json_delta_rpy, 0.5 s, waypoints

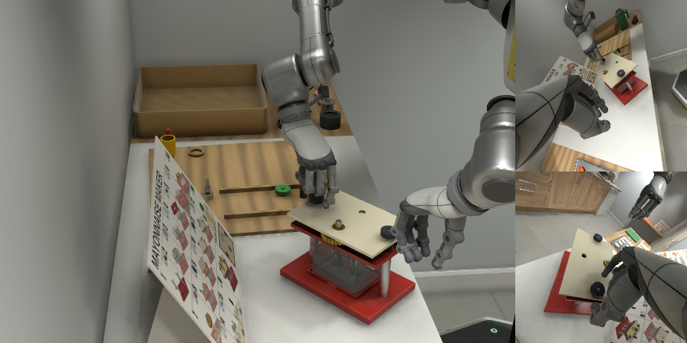R 663 17 168, 0 1 -100, -3 100 1, 37, tips 13 14 127, 16 88 129, 7 47 80, -11 44 71. L 654 359 247, 0 0 -100, -22 98 0, 14, tips 16 -35 134, 25 -66 135, 6 -66 135, -11 -66 131. Base. Camera 1282 1121 925, -36 -80 -49, -91 41 0

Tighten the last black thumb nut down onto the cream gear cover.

{"right": {"position": {"x": -0.4, "y": -1.3, "z": -7.1}, "rotation": {"roll": 0.1, "pitch": -0.1, "yaw": 0.0}, "grip": 0.27, "thumb": {"thumb_x": 1.2, "thumb_y": 5.0, "thumb_z": -4.7}, "index": {"index_x": 0.1, "index_y": -9.3, "index_z": -5.8}, "middle": {"middle_x": 0.0, "middle_y": 0.0, "middle_z": 0.1}, "ring": {"ring_x": -0.5, "ring_y": 0.4, "ring_z": 0.1}}, "left": {"position": {"x": -0.2, "y": -0.6, "z": 0.2}, "rotation": {"roll": 0.1, "pitch": 0.0, "yaw": 0.0}, "thumb": {"thumb_x": -0.3, "thumb_y": -0.4, "thumb_z": 0.1}, "index": {"index_x": 0.1, "index_y": -0.1, "index_z": -0.2}, "middle": {"middle_x": 0.0, "middle_y": 0.2, "middle_z": 0.1}, "ring": {"ring_x": 0.0, "ring_y": 0.1, "ring_z": 0.0}}, "base": {"forward": 0.0, "left": -0.1, "turn_left": 0.0}}
